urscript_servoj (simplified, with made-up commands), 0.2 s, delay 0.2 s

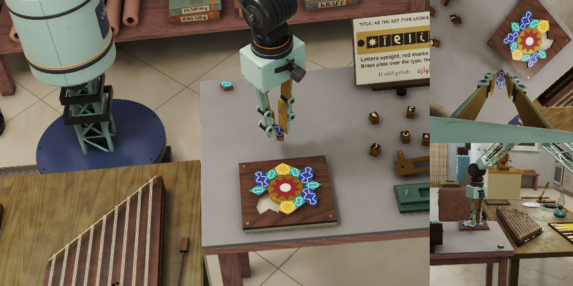R joints 49 53 77 0 51 7, 642 -703 85, 0 1 -100, -83 -55 0, 28. Torso joints 149. Camera 601 -1916 1257, -6 71 -70, 99 -2 -11
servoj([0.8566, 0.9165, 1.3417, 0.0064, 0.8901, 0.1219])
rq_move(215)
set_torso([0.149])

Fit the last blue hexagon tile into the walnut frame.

servoj([0.9101, 0.9650, 1.2255, -0.0004, 0.9481, 0.3634])
rq_move(224)
